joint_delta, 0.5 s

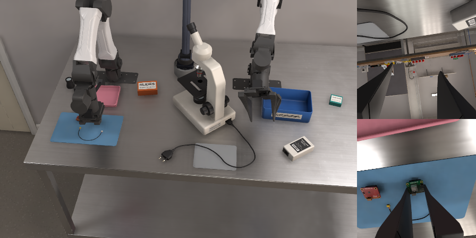R joints -2 6 122 45 89 -5, 321 -310 17, 12 1 -99, -6 100 0, 25. L joints 6 -38 150 10 96 -17, 354 299 115, 85 2 -52, 17 94 30, 75. Camera 1343 130 1176, -67 -8 -74, -10 99 -2

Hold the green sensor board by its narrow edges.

R505470450563499532498 L491486430524424613492
